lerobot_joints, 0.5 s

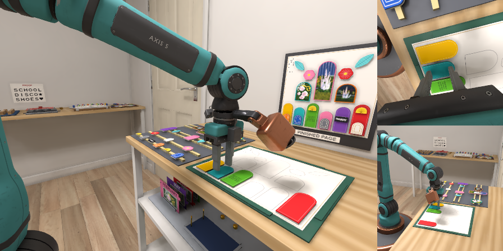R joints 54 -5 119 0 66 71, 364 -413 29, 0 0 -100, 82 -57 0, 40. Base. Camera -111 -457 249, 93 29 -23, 30 -95 1
{"j1.pos": 53.8, "j2.pos": -5.4, "j3.pos": 119.0, "j4.pos": 0.1, "j5.pos": 66.2, "j6.pos": 71.2, "grip.pos": 37, "forward.pos": 0.0, "left.pos": 0.0, "turn_left.pos": 0.0}

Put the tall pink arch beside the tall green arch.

{"j1.pos": 41.6, "j2.pos": -3.9, "j3.pos": 115.0, "j4.pos": -0.1, "j5.pos": 69.0, "j6.pos": 83.4, "grip.pos": 78, "forward.pos": 0.0, "left.pos": -0.3, "turn_left.pos": 0.0}
